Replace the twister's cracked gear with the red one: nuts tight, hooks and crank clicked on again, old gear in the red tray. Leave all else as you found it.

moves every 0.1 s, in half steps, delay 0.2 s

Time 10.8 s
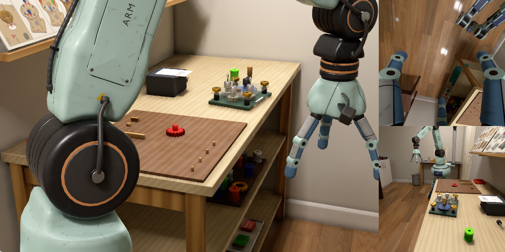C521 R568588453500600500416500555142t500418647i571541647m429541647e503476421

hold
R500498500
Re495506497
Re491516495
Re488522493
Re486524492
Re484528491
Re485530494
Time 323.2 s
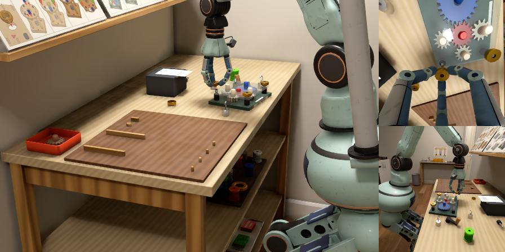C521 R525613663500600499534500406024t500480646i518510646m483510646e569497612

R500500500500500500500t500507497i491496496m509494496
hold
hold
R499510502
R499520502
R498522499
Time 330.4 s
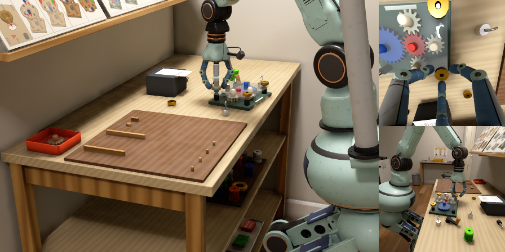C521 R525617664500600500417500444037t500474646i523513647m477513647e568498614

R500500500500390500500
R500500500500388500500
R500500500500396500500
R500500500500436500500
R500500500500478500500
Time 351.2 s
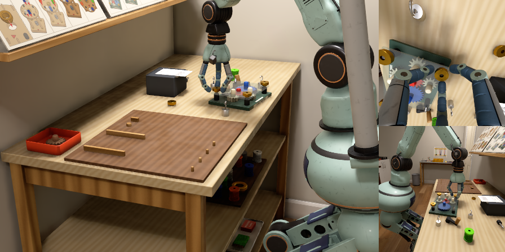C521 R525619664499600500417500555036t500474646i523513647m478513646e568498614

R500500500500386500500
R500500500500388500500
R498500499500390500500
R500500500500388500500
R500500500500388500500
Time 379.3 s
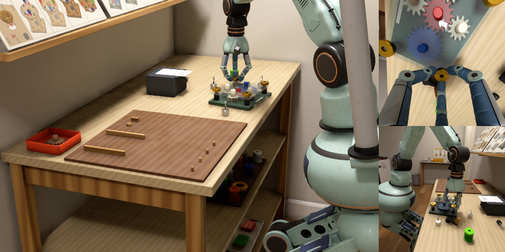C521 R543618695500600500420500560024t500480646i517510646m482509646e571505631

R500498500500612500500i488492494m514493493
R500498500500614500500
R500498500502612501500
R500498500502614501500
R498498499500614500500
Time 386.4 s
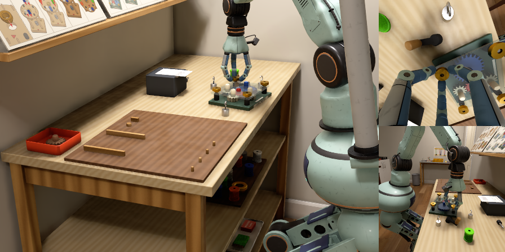C521 R543618695500600500507500400027t500479647i519511648m482511647e571505630

R501500498500596500500t500507496i486493494m511493495
R500500500500610500500
R500500500500612500500t500509496i486493494m512493494
R500500500500612500500t500510496i485493493m514492493
R500500500502614501500t500511495i484492492
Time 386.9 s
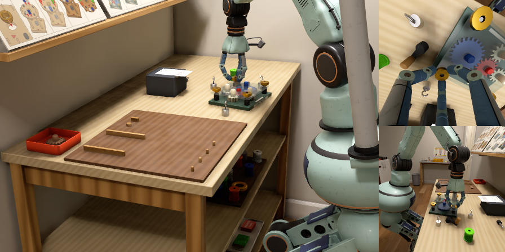C521 R543618695500600500443500418025t500479646i518510647m483510647e571505631

R500500500502612501500
R500500500500614500500
R500500500500612500500i484493493
R498500499500614500500
R498500499500612500500
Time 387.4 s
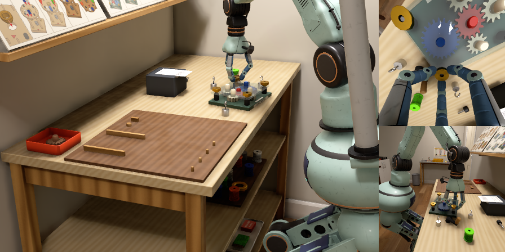C521 R543618695500600500401500510025t500480646i518509647m482510647e571505631

R500500500500614500500
R500500500502614501500
R500500500502612501500
R500500500500614500500
R500500500500612500500i486491493m515493493
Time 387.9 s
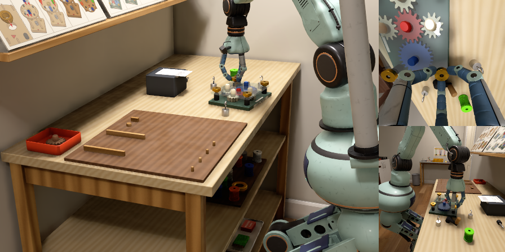C521 R543618695500600500462500593024t500480646i517510647m482509647e571505631

R498500499500614500500
R498500499500612500500
R500500500502614501500
R500500500502612501500
R498500499500614500500
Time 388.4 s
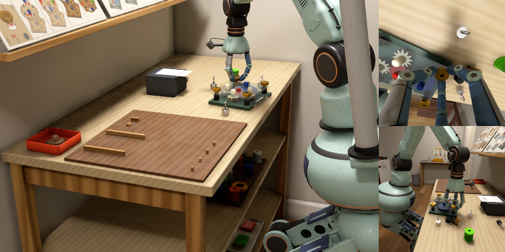C521 R543618695500600500564500577024t500480646i518510647m482510647e571505631

R500500500500614500500
R500500500500612500500
R500500500500612500500
R500500500500612500500
R500500500502604501500
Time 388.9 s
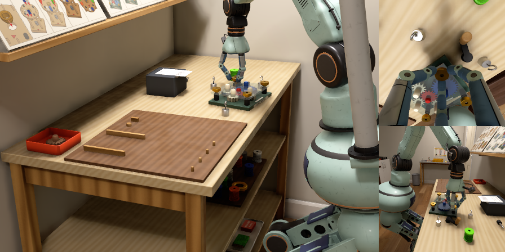C521 R543618695500600500598500480024t500480646i518510647m483510647e571505631

R500500500502566501500
R500500500500522500500
hold
hold
R500500500500498500500t500508497i488494495m512494495
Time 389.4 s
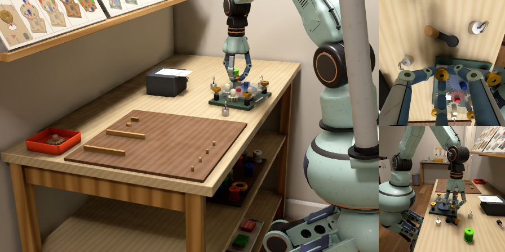C521 R543618695500600500561500421024t500480646i518510647m483510647e571505631

R500500500500496500500t500503499i496498498m504498498
R500500500500486500500t500499500i501500500m499501500
R500500500500470500500t500497500i503501500m497502500
R500500500500436500500t500495500i504502500m496503500
R500500500500404500500t500494500i505503500m495503500
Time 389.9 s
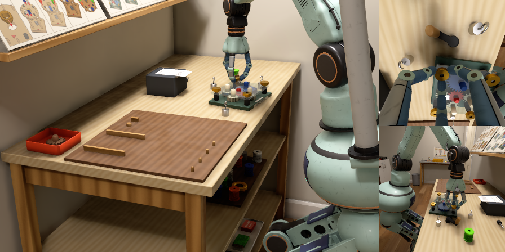C521 R543618695500600500565500424027t500479646i519511647m481510647e571505631

R500500500500390500500t500497500i503502500m497502500
R500500500500388500500i501501499
R500500500500388500500
R500500500500390500500
R500500500500386500500
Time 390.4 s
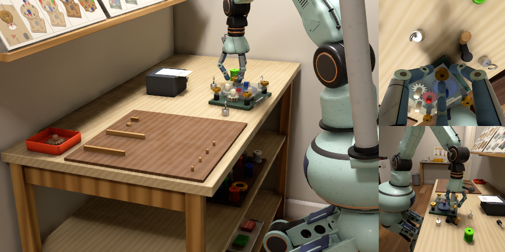C521 R543618695500600500600500500038t500473646i523513647m477513647e571505631

R500500500500388500500
R500500500498386499500
R500500500498388499500
R500500500500388500500
R500500500500388500500
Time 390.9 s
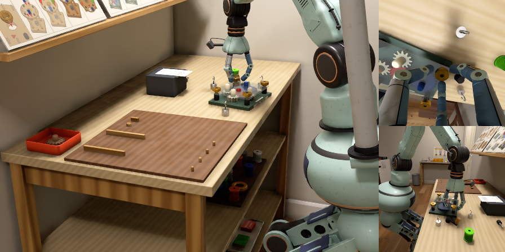C521 R543618695500600500548500588037t500473646i523513646m477513647e571505631

R500500500500386500500
R499500502500388500500
R500500500498388499500
R500500500498388499500
R500500500500386500500
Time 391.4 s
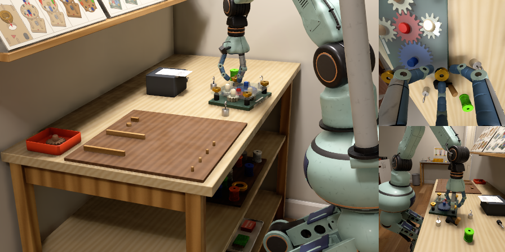C521 R543618695500600501445499584037t500473646i523513646m477513647e571505630

R500500500500388500500
R500500500500390500500
R500500500500388500500
R500500500500388500500
R500500500500386500500
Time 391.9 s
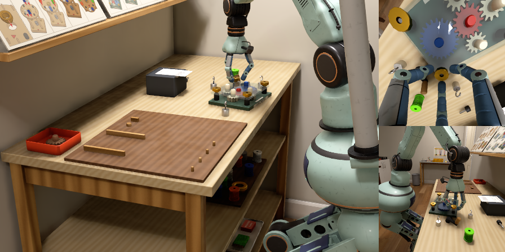C521 R543618695500600500400500492037t500473646i523513646m477513647e571505631

R500500500500386500500
R500500500500388500500
R500500500500388500500
R500500500500396500500
R500500500500436500500
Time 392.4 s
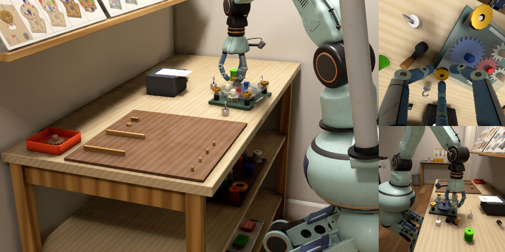C521 R543618695500600500460500408037t500473646i523513646m477513647e571505631

hold
hold
hold
Rt500505500i496498500m505497499
R500500500500502500500
Ri496498500m505497500
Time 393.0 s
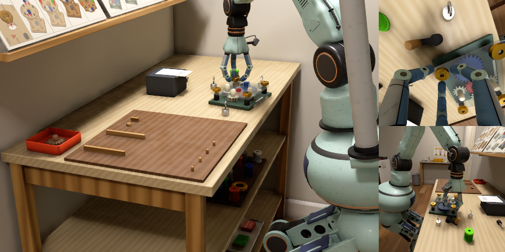C521 R543618695500600500509500400037t500473646i523513646m477513647e571505631

R500500500500504500500t500505500i496498500m504498500
R500500500500514500500i500500501m504498500
R500500500500528500500t500502499i497499499m503498499
R500502500500562500500t500505497i491495496m508495496
R500502500501594498500t500510495i485492492m513491492
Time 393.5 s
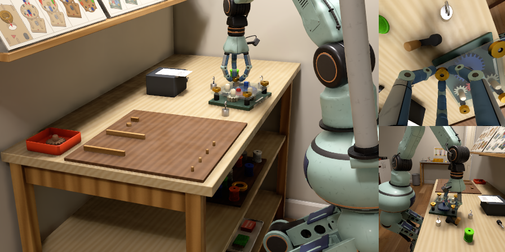C521 R543618695500600500503500400027t500479647i520511647m482511647e571505631

R500500500501610498500
R500500500500612500500t500510496i485493493m513491493
R500498500500612500500
R500498500500612500500t500511495
R500500500500614500500
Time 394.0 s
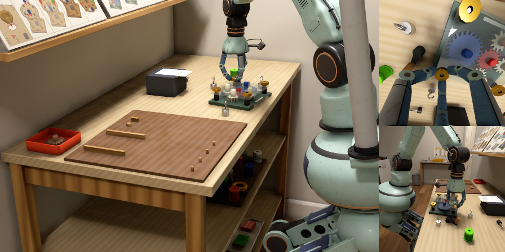C521 R543619695500600500428500431024t500480646i518509646m484510646e571505631

R500500500500612500500
R500498500502612501500
R498498499502614501500
R498500499500610500500
R500500500500612500500
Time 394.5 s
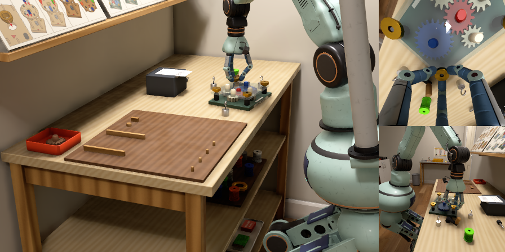C521 R543619696500600500405500530024t500480646i518509646m484510646e571505631

R500500500500612500500
R498500499500612500500
R498500499502612501500
R498500499502614501500
R498498499500612500500
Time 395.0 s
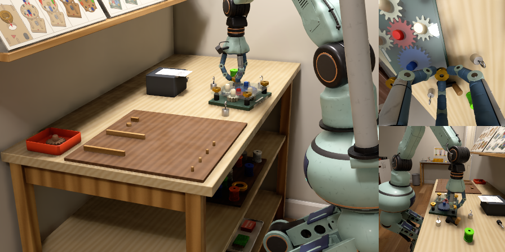C521 R543619695500600500480500598024t500480646i517510646m483510646e570505631

R498500499500612500500t500510496m513489493
R500500500502612501500i485496493m511487493
R499498502502612501500i484498493m510485493
R500500500500610500500i483502494m508481493
R501500498500614500500i483505494m506479492
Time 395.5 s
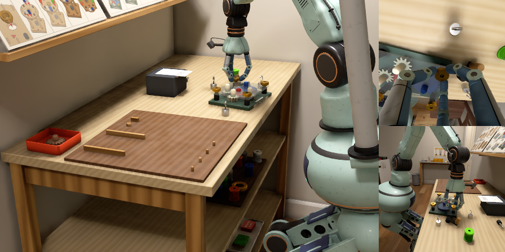C521 R543619695500600500577500564024t500480646i519505645m486515646e571505631

R501500498500614500500i483507494m505477492
R499500497500606500500
R497500496500568500500
hold
hold
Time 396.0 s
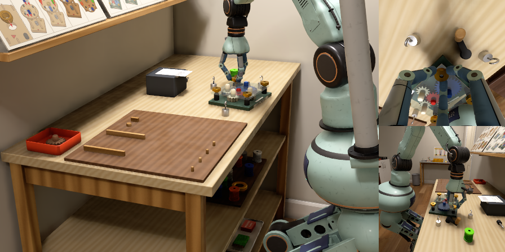C521 R543619695500600500594500467024t500480646i518509645m483511646e571505631

Ri482500493m514491493
R501500498t500507497i486500495m511494495
Rt500502499i495500499m504498499
Rt500499500i501501500m499500500
Rt500497500i502502500m497501500
R501498498t500495500i504504500m495502500
R500486500t500493500i504505500m496505500
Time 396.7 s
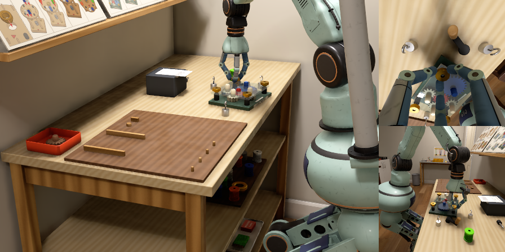C521 R543619695500600500591500458026t500480646i520509646m480506646e570505631

R496472503m498506500
R479474514i501502500
R459484526
R436496538500498500500m500502501
R423506545i500500501
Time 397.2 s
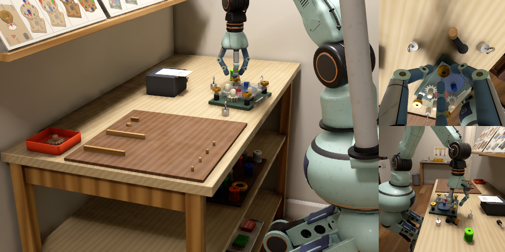C521 R541614696500600500590500457039t500472646i524514646m476512646e571505630

R433512539t500500501
R454510525
R477504513
hold
hold
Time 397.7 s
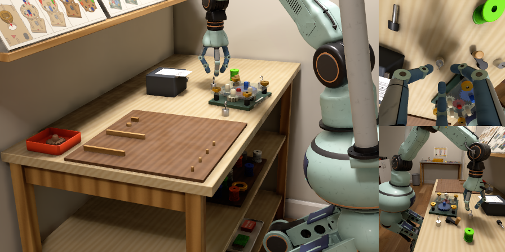C521 R525615706500600499591499458040t500472647i525514647m476514647e563515638

hold
R500522500
R500542500
R500544500
R500540500
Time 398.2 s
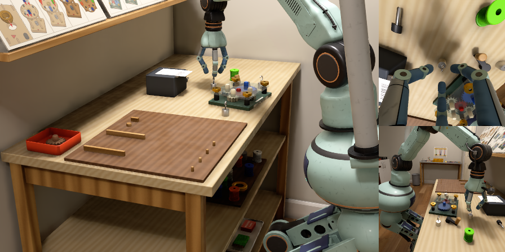C521 R524617707500600500591500458040t500472647i524514647m476514647e562516639

R501536498
R500530500
R500518500
hold
hold
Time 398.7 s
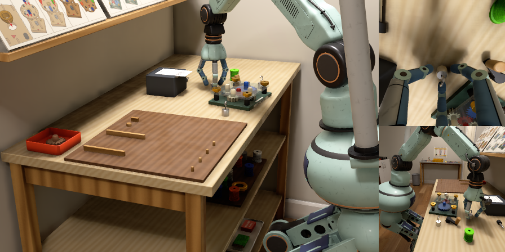C521 R524628707500600500591500458040t500472647i524514647m476514647e560521642

hold
Rt500506500i495497500m505497500
hold
Rt500506500i495497500m505497500
Rt500506500i495497500m505497500
Rt500506500i495497500m505497500
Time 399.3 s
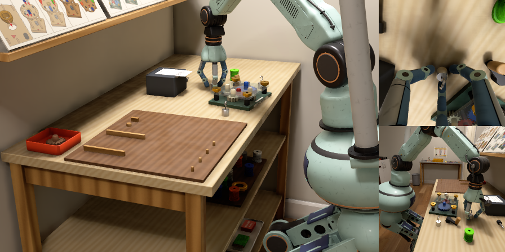C521 R524628707500600500591500458033t500476647i521512647m479512647e560521642

Rt500506500i495497500m505497500
Rt500506499i494497499m506497499
Rt500504498i494497497m506497497
Rt500510494i487492492m513492492
Rt500516491i480488487m520488487
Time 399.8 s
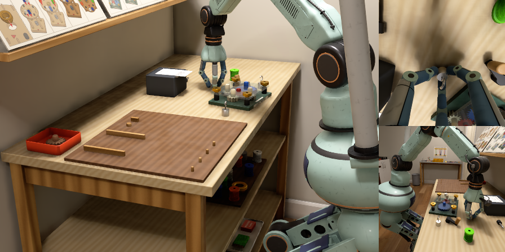C521 R524628707500600500591500458020t500483648i516510648m484509648e560521642

R500490500t500517491i479488487m521488487
R501474498t500516492
R508456481
R516444454500502500500
R525442429
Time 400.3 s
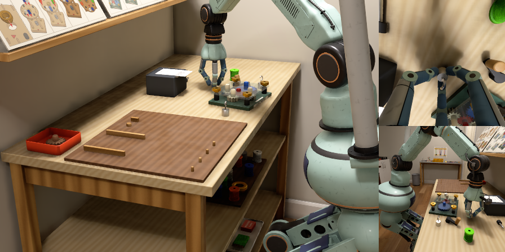C521 R524626707500600500591500458018t500484646i515509646m485509646e561519641

R530452414500502500500
R533462404
R533472404498502499500
R527486421
R518502446
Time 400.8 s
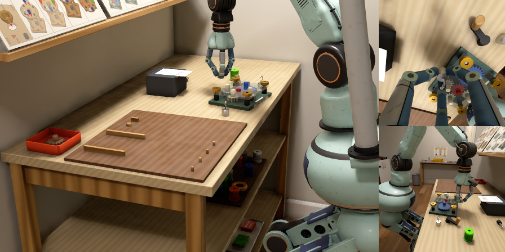C521 R531612687499600501590501457018t500484646i515509646m485509646e568502624

R510508469
R504506488498502499500
hold
R500500500
hold
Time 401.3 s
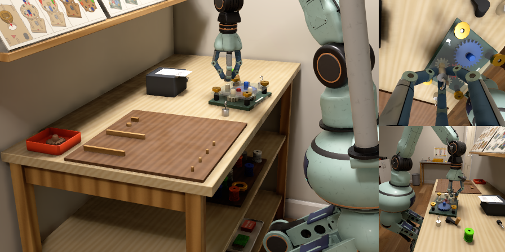C521 R535612674500600500590501456018t500484646i515509646m485509646e572497615

R500504500
R499516502
R497522501
R497520501
R500512500
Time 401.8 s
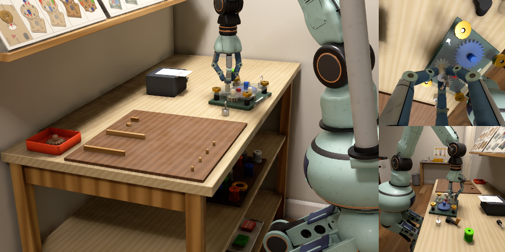C521 R535614674500600500590500455018t500484646i515509646m485509646e571497616

hold
R500502500
hold
R500500500
R500502500
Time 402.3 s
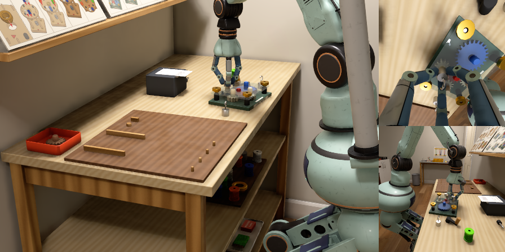C521 R535616674500600500589500455018t500484646i515509646m485509646e570498618

R500510500
R500516500
R500518500
R500520500
R500520500
R500520500
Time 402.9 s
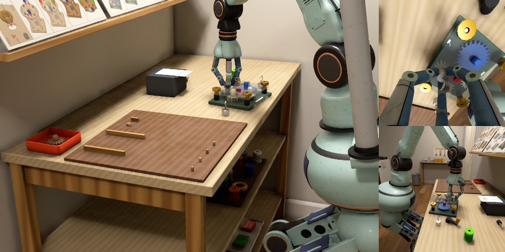C521 R535618674500600500590501455017t500485646i515509646m485509646e570499618

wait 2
R500510500
R500498500
R500494500
R500492500
R500490500
